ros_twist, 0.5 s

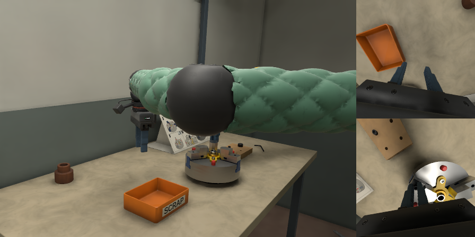R 759 15 127, 0 0 -100, -96 29 0, 10. L 850 350 152, 0 0 -100, 87 -50 0, 46. Base. Camera 208 1048 451, 57 -80 -21, -81 -59 5

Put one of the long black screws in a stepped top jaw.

right_twist: {linear: {x: -0.004, y: 0.002, z: 0.000}, angular: {x: -0.01, y: 0.00, z: -1.36}}
right_gripper: {position: 0.025}
left_twist: {linear: {x: 0.000, y: 0.000, z: 0.000}, angular: {x: 0.00, y: 0.00, z: 0.00}}
left_gripper: {position: 0.046}
cmd_vel: {linear: {x: 0.000, y: 0.000}, angular: {z: 0.000}}
